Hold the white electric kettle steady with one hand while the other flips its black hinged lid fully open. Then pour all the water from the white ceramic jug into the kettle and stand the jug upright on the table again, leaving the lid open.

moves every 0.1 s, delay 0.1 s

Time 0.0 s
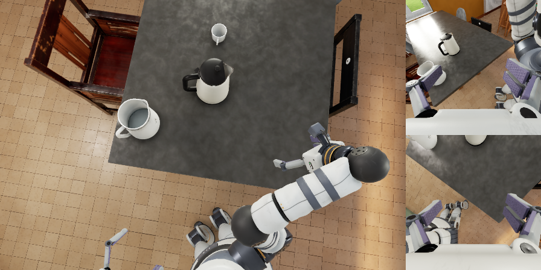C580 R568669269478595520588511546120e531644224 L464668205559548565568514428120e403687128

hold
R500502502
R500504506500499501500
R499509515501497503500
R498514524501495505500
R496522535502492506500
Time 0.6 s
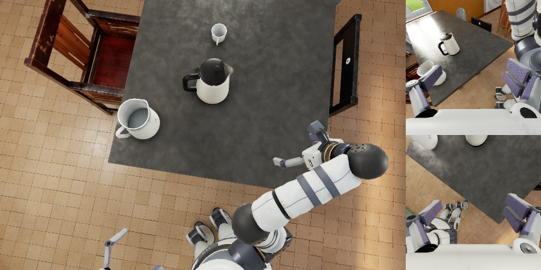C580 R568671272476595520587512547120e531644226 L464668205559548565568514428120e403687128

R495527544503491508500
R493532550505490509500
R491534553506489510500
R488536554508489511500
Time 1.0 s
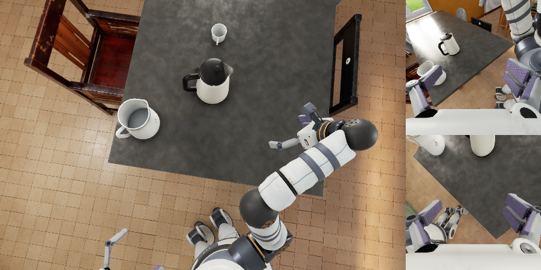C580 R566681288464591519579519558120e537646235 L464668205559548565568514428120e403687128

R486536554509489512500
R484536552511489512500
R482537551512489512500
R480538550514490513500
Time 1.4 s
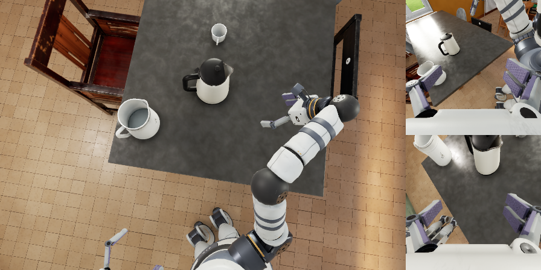C580 R561695308448583520565524572120e545651248 L464668205559548565568514428120e403687128

R478537549515491513500e515525530
R476537548516491513500
R473538548517491513500
R472537545517491513500
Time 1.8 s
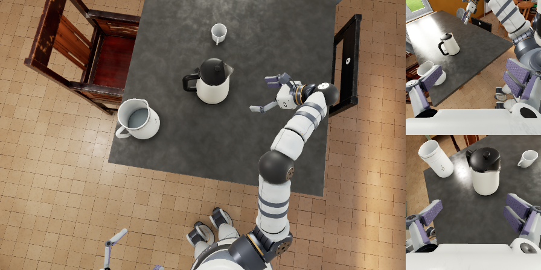C580 R552710328431568525550520584120e552661260 L464668205559548565568514428120e403687128

R472536542517492512500
R474532538516493511500
R478527532514495510500
R484519523511497508500
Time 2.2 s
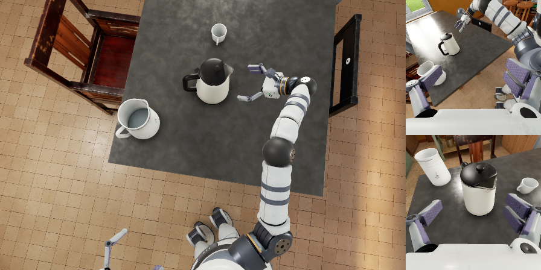C580 R541724344418550527536508593120e558676271 L464668205558548565568514428120e403687128

R490513515508498505500
R494507508505499503500
hold
hold
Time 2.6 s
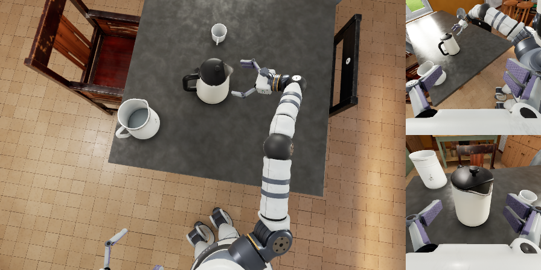C580 R537730351413541529531500595120e562687275 L464668205559548565568514428120e403687128

hold
R495502501
R489505503
R478509506
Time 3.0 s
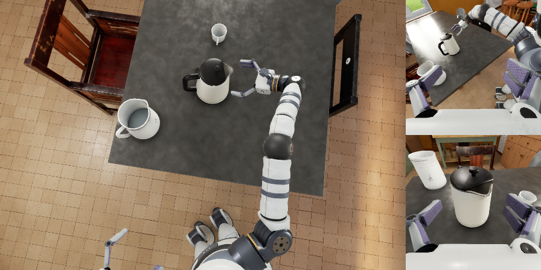C580 R536730351413540529532500595120e561687275 L464668205559548565568514428120e403687128

R470512508
R466513508
R469513508
R478509506
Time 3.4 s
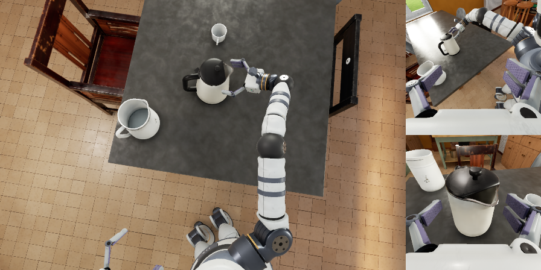C580 R525734354413540529532500595120e557691276 L464668205559548565568514428120e403687128

R488505504
R495502502
R498501501
hold
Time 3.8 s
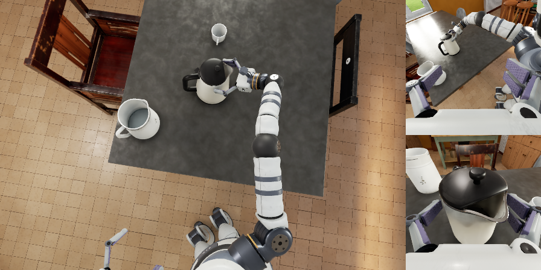C580 R519737356413540529532500595120e554694276 L464668205559548565568514428120e403687128

R500500500500500500460
R500500500500500500460
R500500500500500500460
hold
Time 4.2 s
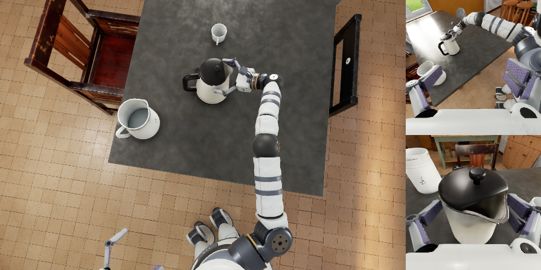C580 R519737356413540529532500595120e554694276 L464668205559548565568514428120e403687128

R500500500500500500460
R500500500500500500490
R500500500500500500490
R500500500500500500490
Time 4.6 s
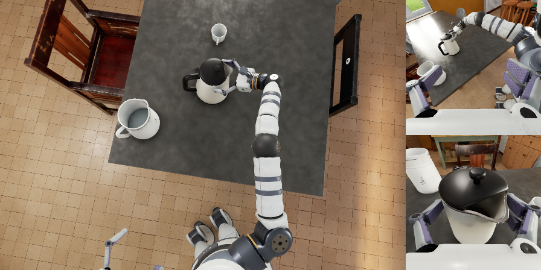C580 R519737356413540529532500595113e554694276 L464668205559548565568514428120e403687128

hold
hold
hold
hold
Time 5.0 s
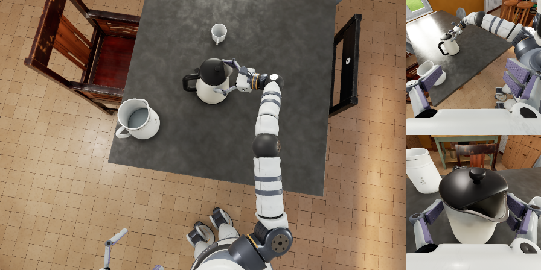C580 R519737356413540529532500595113e554694276 L464668205559548565568514428120e403687128

L501501503499500500491
R499499499 L502503507498499500480
R498498496 L505507515497498500500
R497497493 L508510522496498499470
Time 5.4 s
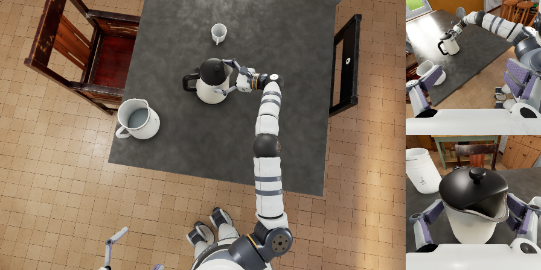C580 R519737356413540529532500595113e554693276 L465669206558549565568513428120e403687129

R495497486 L511514530494497499500
R493497479 L512517537493495499483
R491498471499499499490 L514519541492494499500
R490499466 L515520543492494499488
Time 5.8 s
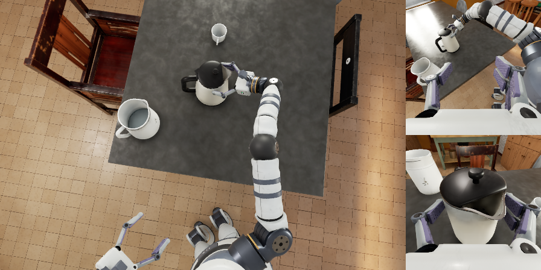C580 R518736351413539530533500594110e550686274 L469674217556554563571507430081e403683138

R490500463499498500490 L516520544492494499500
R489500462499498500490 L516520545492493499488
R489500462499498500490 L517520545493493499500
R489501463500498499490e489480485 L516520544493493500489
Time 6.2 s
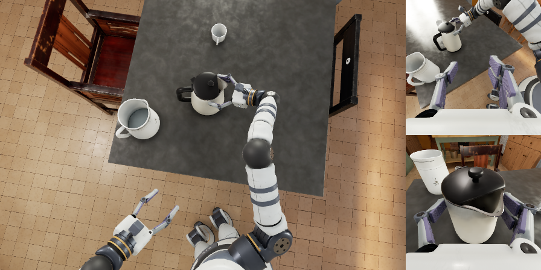C580 R514735338413539531534500594106e542675268 L475682235552560560576498436059e407678153

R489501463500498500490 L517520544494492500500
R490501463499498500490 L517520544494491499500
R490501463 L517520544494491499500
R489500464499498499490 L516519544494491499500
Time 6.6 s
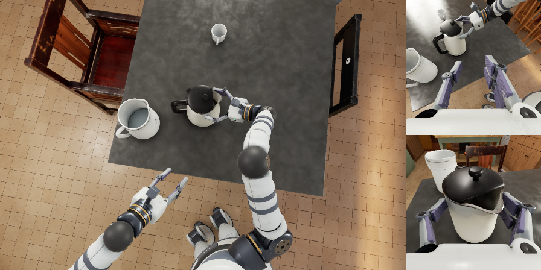C580 R511735323413539531534500594099e538667261 L482690252547566559582492444048e415674169

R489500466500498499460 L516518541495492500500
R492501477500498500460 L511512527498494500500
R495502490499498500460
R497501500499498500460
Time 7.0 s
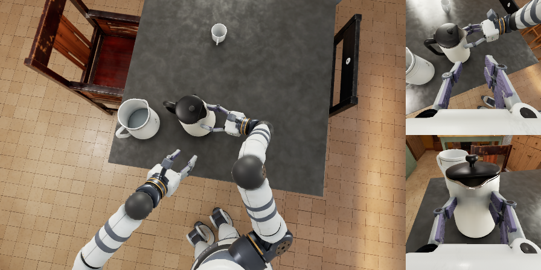C580 R507735310414540531533499594057e533662254 L488697267541571557587488453048e424672182

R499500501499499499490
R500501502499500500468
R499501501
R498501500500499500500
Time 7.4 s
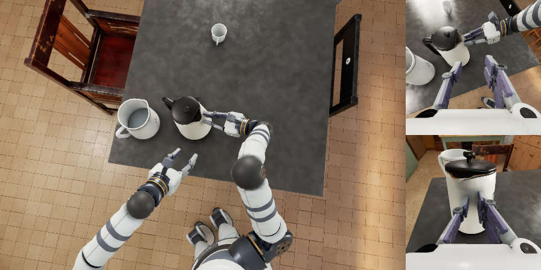C580 R507735310413540530533500595020e533662255 L488697267541570559588488453048e424672182

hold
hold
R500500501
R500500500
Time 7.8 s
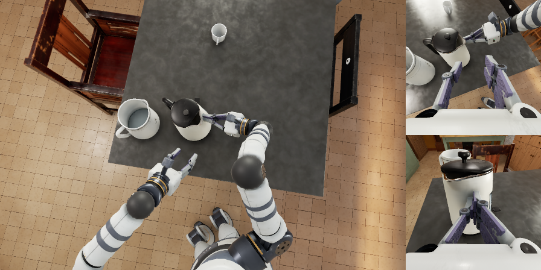C580 R507735310413540529532500595000e533662255 L488697268541570559588488453048e424672182

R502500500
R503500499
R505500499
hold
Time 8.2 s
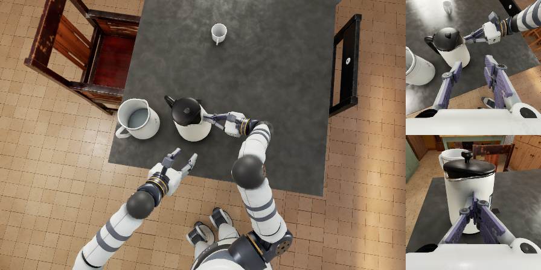C580 R508735310413540529532500595000e534662255 L488697268541570559588488453048e424672182

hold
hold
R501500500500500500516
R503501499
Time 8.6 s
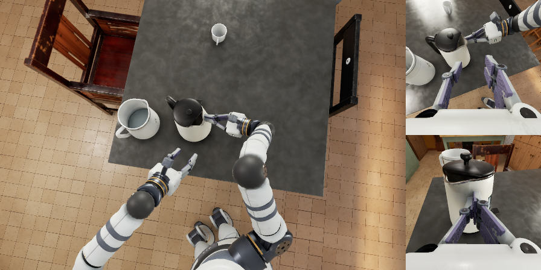C580 R509735310413540529532500595000e534662255 L488697268541570559588488453048e424672182

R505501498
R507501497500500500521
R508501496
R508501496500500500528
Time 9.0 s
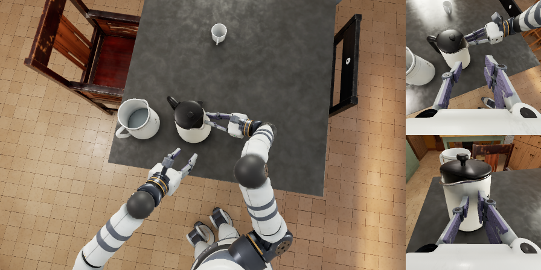C580 R511736309413540529532500595021e535662256 L488697268541570559588488453048e424672182

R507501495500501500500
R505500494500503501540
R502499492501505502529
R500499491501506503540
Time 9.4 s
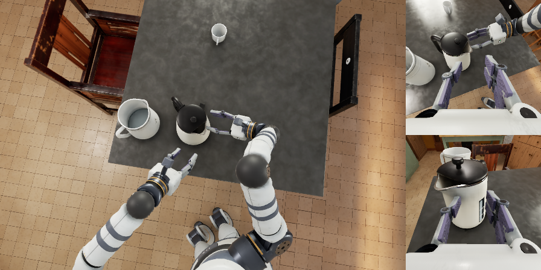C580 R513736307413539531533500594061e536661255 L488697268541570559588488453048e424672182

R498499491501506503528
R498499491501506503531e491498494
R498499491501506502500e487502494
R499499492501506502500e486502494
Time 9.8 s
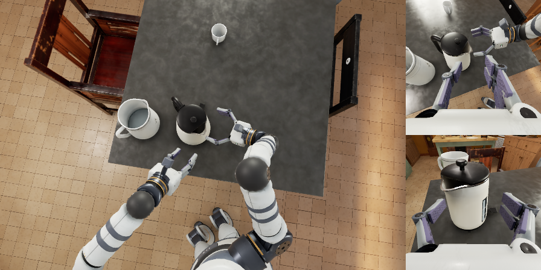C580 R513735303415535539541500591116e535660253 L488697268541570559588488453048e424672182

R499499494501504502500e488503496
R499499496501503502500e491504498
Re494502499
hold
